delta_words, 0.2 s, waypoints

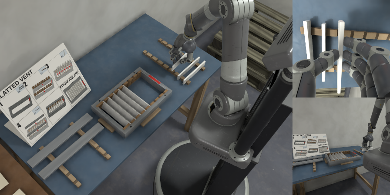R 258 1286 1181, -10 99 6, -77 -12 62, 3, tips 0 -15 175, 30 10 178, 0 11 177, -30 11 178. Camera 1392, 5 81 58, 100 -6 0

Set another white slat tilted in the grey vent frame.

R left 18 up 19 near 20 ccw 9 tipleft 5 close 3t500529484i500484492m500487494r500483493
